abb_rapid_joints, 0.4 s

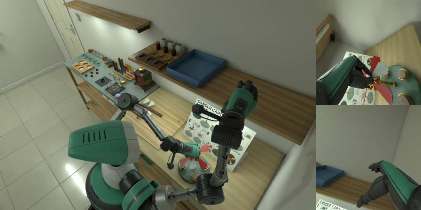R joints 128 39 -19 73 62 -96 24, 465 -303 676, 63 44 -64, 73 -5 68, 96, tips 15 -12 123, 21 106 124, 4 106 125, -13 107 122, -28 104 102. L joints 138 1 -98 104 75 -59 57, 414 -201 201, 35 8 -93, -58 80 -15, 0, tips 15 -39 124, 17 -54 126, 7 -44 67, -10 -42 60, -22 -41 55. Torso joints 191. Base. Camera -23 -514 1133, 43 58 -70, 75 -66 -9
T_ROB_R: MoveAbsJ [128.3,39.0,-19.4,72.8,62.4,-96.2,24.5], vmax, fine, tool0;
T_ROB_R: g_MoveTo 96.0;
T_ROB_R: Set_thumb [15.0,-12.0,123.1];
T_ROB_R: Set_index [21.1,105.7,124.2];
T_ROB_R: Set_middle [4.0,106.4,125.3];
T_ROB_R: Set_ring [-12.5,106.7,121.6];
T_ROB_R: Set_little [-28.2,104.4,102.2];
T_ROB_L: MoveAbsJ [138.0,1.5,-98.5,104.1,74.7,-59.5,56.7], vmax, fine, tool0;
T_ROB_L: g_MoveTo 0.0;
T_ROB_L: Set_thumb [15.2,-38.8,124.1];
T_ROB_L: Set_index [16.6,-53.8,125.7];
T_ROB_L: Set_middle [6.6,-44.4,67.4];
T_ROB_L: Set_ring [-10.3,-41.7,60.3];
T_ROB_L: Set_little [-21.9,-40.6,54.7];
Set_torso [190.9];
Set_base [0.0,0.0,0.0];

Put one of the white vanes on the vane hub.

T_ROB_R: Set_index [21.1,105.6,124.3];
T_ROB_R: Set_middle [3.9,106.3,125.3];
T_ROB_R: Set_ring [-12.6,106.7,121.6];
T_ROB_L: MoveAbsJ [138.6,0.6,-99.1,104.8,72.8,-60.0,58.1], vmax, fine, tool0;
T_ROB_L: Set_thumb [16.2,-44.0,122.5];
T_ROB_L: Set_index [17.3,-47.7,124.1];
T_ROB_L: Set_middle [6.6,-44.4,67.5];
T_ROB_L: Set_ring [-10.4,-41.8,60.4];
T_ROB_L: Set_little [-21.5,-40.6,54.8];
Set_base [0.1,0.1,0.0];
